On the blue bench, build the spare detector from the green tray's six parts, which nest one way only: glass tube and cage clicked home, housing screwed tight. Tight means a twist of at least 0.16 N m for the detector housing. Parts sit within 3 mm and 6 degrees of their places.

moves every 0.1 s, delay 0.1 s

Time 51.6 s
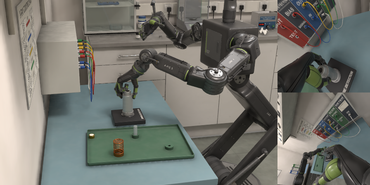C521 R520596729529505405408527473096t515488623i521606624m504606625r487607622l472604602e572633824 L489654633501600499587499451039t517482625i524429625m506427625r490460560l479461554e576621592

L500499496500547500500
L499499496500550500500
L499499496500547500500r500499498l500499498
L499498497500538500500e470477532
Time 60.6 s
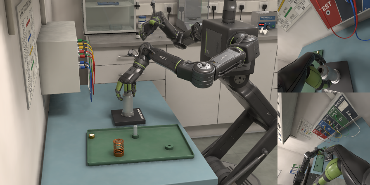C521 R520596729529505405408527473096t515488623i521606624m504606625r487607622l472604602e572634824 L488654633500600501567500574057t515489625i524418625m506417626r490460566l479461559e563618604

L501499499499479499500
L502499499
hold
L502499499500500500500
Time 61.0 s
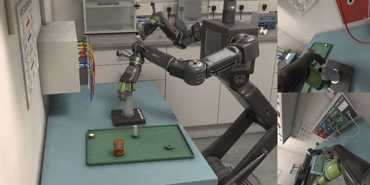C521 R520596729529505405408527473096t515488623i521606624m504606625r487607622l472604602e572633824 L488654632500600500546500589057t515489625i524418625m506417626r490460566l479461559e560618609

hold
Lt500498500i500502500m500503500
Lt500496500i500505500m500505500
L501499500500501500500t500496500m500505500
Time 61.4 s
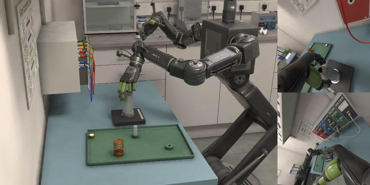C521 R520596729529505405408527473096t515488623i521606624m504606625r487607622l472604602e572634824 L488654632500600500546500589053t515488625i524420626m506420626r490460566l479461559e560618609

L501499499t500496500i500505500m500506500
L501499499500501500500t500496500i500505500m500506500
L501499499500502500500t500496500i500505500m500506500
L501499499500503500500t500500499i500505500m500501500
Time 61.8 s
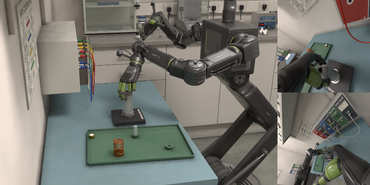C521 R520596729529505405408527473096t515488623i521606624m504606625r487607622l472604602e572634824 L488654632500600499548500588043t515484625i524426626m506425626r490460566l479461559e560618608

L501499500500506500500t500501500i500505500e503498495
L502499500500510500500i500506500
L502499500500520500500t500491499i500504499m500506498
L502500500501530500500t501479496i499509497m500511496r500500497l500500498
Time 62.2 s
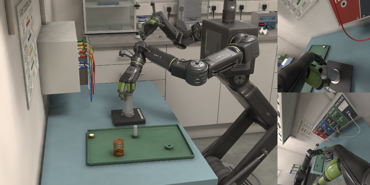C521 R520596729529505405408527473096t515488623i521606624m504606625r487607622l472604602e572634824 L488654632500600499563500578042t515484625i524429626m506426626r490460566l479461559e563617604

L502500501501540500500t502468492i498514496m499516495l501500497e523499472
L503499500500548500500t502468491i498516496r500500497
L503499500500551500500t502468491i498516496m499516495r500500497l501499497
L503499499500551499500
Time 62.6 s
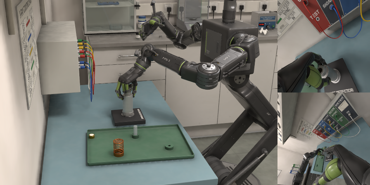C521 R520596729529505405408527473096t515488623i521606624m504606625r487607622l472604602e572634824 L489654633500600499598500520038t516482624i524429625m505427625r490460562l479461556e574617592

L503499499500549499500i498517495r500500497l500500498e515494486
L503499498501546500500r500499497l500500498
L502499498501544500500
L502499497501543500500t500469491r500499497l500499498
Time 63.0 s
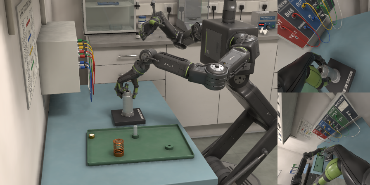C521 R520596729529505405408527473096t515488623i521606624m504606625r487607622l472604602e572634824 L489654633500600499587499451038t517482624i524429625m505427625r490459559l479460554e577616589

L502499497500544499500
L501499497500546499500
L501499497500548499500r500499499l500499499
L501499497500543500500
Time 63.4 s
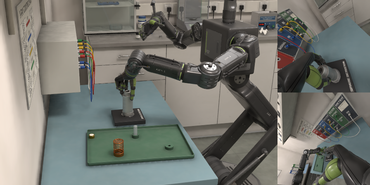C521 R520596729529505405408527473096t515488623i521606624m504606625r487607622l472604602e572634824 L490654633500600500535500406038t517482624i524429625m505427625r490459557l478459552e567616598

L501499497500534500500
L501499497499521500500t499469491r500499499
L500499498499508499500
hold
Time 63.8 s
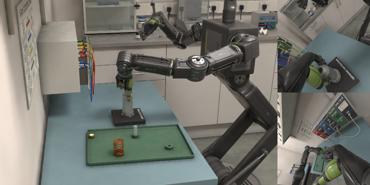C521 R520596729529505405408527473096t515488623i521606624m504606625r487607622l472604602e572633824 L490654633500600500502500400038t517482624i524429625m505427625r490457556l478458551e560612607

hold
L501499499500500500500
Lt498469491m501516495l500500499
hold
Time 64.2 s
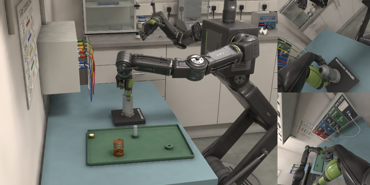C521 R520596729529505405408527473096t515488623i521606624m504606625r487607622l472604602e572633824 L490654633500600501502501400038t516482624i524429625m506427625r490457556l478458551e560613608

hold
hold
L500499499499498500500t499484497i499508498m499508498
L500499498499494500500t501500500i499500500m499500500
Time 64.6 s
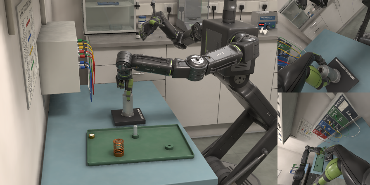C521 R520596729529505405408527473096t515488623i521606624m504606625r487607622l472604602e572634824 L490654633500600500503500400039t515482624i524430625m507427625r490457556l478458551e560613607

L500499498500485500500t500502500i500498500m500498500
L500499499500475500500t500504500i500496500m500496500
L500499499500464500500t499508500i500490500m500491500r500501502l500501501
L501499500500456500500i499489500r500503503l500501503
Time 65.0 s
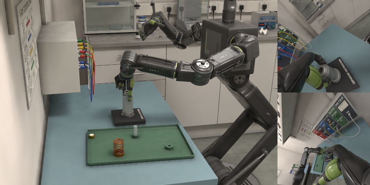C521 R520596729529505405408527473096t515488623i521606624m504606625r487607622l472604602e572634824 L489654632500600499538499407049t516487625i524424625m507422626r490458556l478459551e568617598

L502499501501454500500t500503500i499492500m500495500r500502506l501502506e528501473
L502499501501454501500i500498500m500499500r500501504
L501498501501456501500t500498500i500501500r500500503l501500502e513505490
L500499501501456501500r500500502l500500502
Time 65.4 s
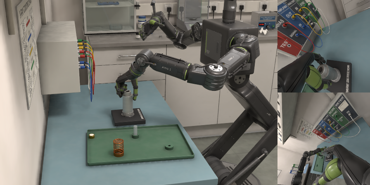C521 R520596729529505405408527473096t515488623i521606624m504606625r487607622l472604602e572634824 L490654633500600499588499453058t515490625i524417625m507417626r490460562l478461556e577618589

L499500500500455500500r500500502
L499499500500453500500r500500502
L499498500500452501500r500500502l500500502
L500498499500452501500r500500502
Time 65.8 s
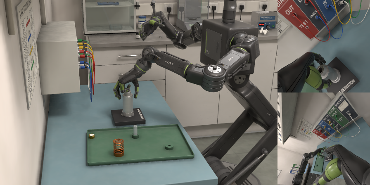C521 R520596729529505405408527473096t515488623i521606624m504606625r487607622l472604602e572634824 L489654633500600500598500521057t515489625i524417625m507417626r490460564l478461558e574619593

L500499499500452500500r500500502e474498526
L500499499500452500500l501500501
L500499499500458500500
L501499499500466499500
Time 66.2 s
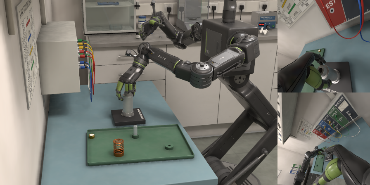C521 R520596729529505405408527473096t515488623i521606624m504606625r487607622l472604602e572634824 L488654632499600500562500579057t515489625i524417625m507417626r490460566l479461559e563619604

L502499499500479499500e487496517
hold
hold
hold
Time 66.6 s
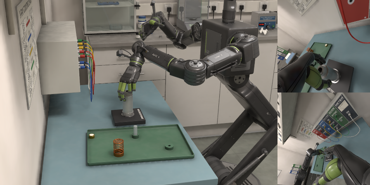C521 R520596729529505405408527473096t515488623i521606624m504606625r487607622l472604602e572633824 L488654632500600500546500589057t515489625i524417625m507417626r490460566l479461560e560618608

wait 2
Lt500495500i500505500m500505500
L501499499
L501499499500501500500i500505500m500505500
Lt499496500i500505500m500505500
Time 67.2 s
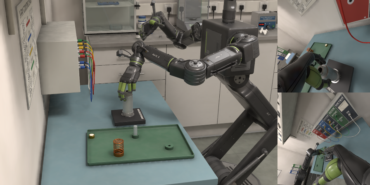C521 R520596729529505405408527473096t515488623i521606624m504606625r487607622l472604602e572634824 L488654632500600500547500589048t516485625i524422625m507421626r490460566l479461560e560618608

L501499499500502500500t499496500i500505500m500506500
L501499499500503500500i500505500m500506500
L501499499500507500500t500501500i500505500m500501500
L502499500500513500500i500505500
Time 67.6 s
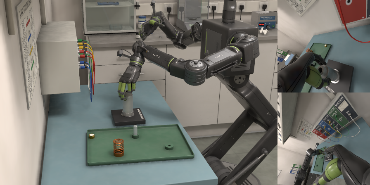C521 R520596729529505405408527473096t515488623i521606624m504606625r487607622l472604602e572634824 L488654632501600500550500586042t515484625i524427625m507426626r490460566l479461560e561618607

L502499500500523500500i500505500
L502500500500533500500t500487498i499505499m500507498r500500499l500500499
L503500501500543500500t501475494i499510497m499513496r500500497l500500497
L503499501500550500500t502466490i498515495m499516494e527498471
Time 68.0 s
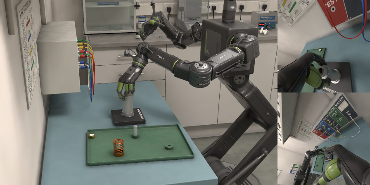C521 R520596729529505405408527473096t515488623i521606624m504606625r487607622l472604602e572634824 L488654632501600499581500559040t516483625i524429626m507427625r490460565l479461559e569618598

L503499500501552500500t502468491r500500497
L503499499501551500500i498517495m500517494r500500497l501499498
L503499498500548500500t501469491m500517495l501499498e512494488
L502499498500545500500r500500497l501499498
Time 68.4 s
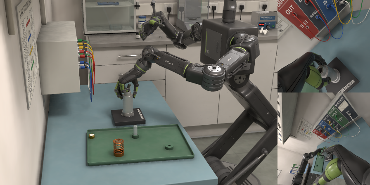C521 R520596729529505405408527473096t515488623i521606624m504606625r487607622l472604602e572634824 L489654633501600499599499486038t516481624i524429625m506427625r491460562l479460556e577617589

L502499498501544500500r500500497l500500498
L502499498501544499500
L502499497500544499500r499499497l500500498
L501499497500547500500
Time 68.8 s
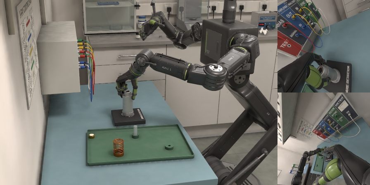C521 R520596729529505405408527473096t515488623i521606624m504606625r487607622l472604602e572634824 L490654633501600499569499427038t517481624i524429625m506427625r491460559l479460553e573617593

L501499497500548500500
L501498497500541500500t499468491r500499499l500499499
L501498497500530499500
L501498498500516499500
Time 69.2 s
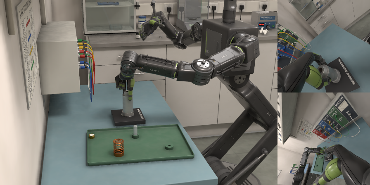C521 R520596729529505405408527473096t515488623i521606624m504606625r487607622l472604602e572633824 L490654633500600500512500401038t517482624i524429625m506428625r490459557l478459552e561613606

L501498498499506500500r500498499l500499499
L501498498499501500500
hold
L501499499500500500500
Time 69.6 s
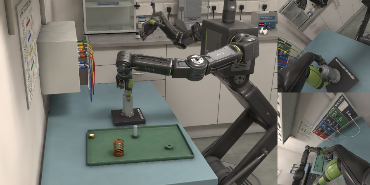C521 R520596729529505405408527473096t515488623i521606624m504606625r487607622l472604602e572633824 L490654633500600500502500400038t517481624i524429625m506427625r490457556l478458551e560612607

hold
Lt498468491
hold
Lt498473493i498514497m500514496
L500499499500498500500t500488498i499506499m500506498
